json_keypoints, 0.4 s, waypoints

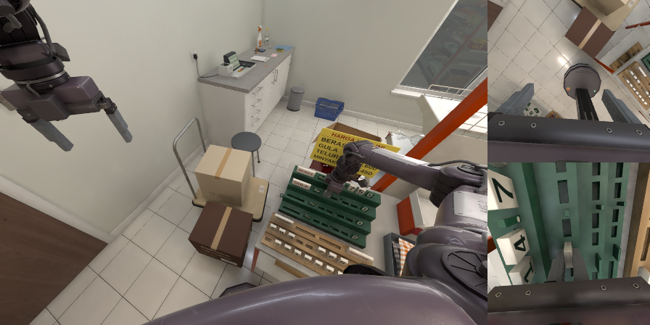R 445 -521 136, 0 0 -100, -76 65 0, 11. L 475 227 596, 0 0 -100, 0 -100 0, 110. Base. Head -14 48. Camera 132 -21 828, 65 -16 -74, -24 -97 0
{"right": {"points": [445.0, -521.3, 255.9, 456.3, -530.8, 135.9, 433.0, -510.7, 136.0]}, "left": {"points": [475.1, 226.7, 716.0, 474.8, 161.8, 596.0, 474.7, 291.8, 596.0]}, "base": [0.0, 0.0, 0.000], "head": [-0.239, 0.836]}

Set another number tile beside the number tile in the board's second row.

{"right": {"points": [444.6, -521.8, 256.9, 461.9, -536.3, 136.8, 427.3, -506.4, 136.9]}, "left": {"points": [474.8, 226.9, 716.1, 474.6, 161.9, 596.1, 474.4, 291.9, 596.1]}}
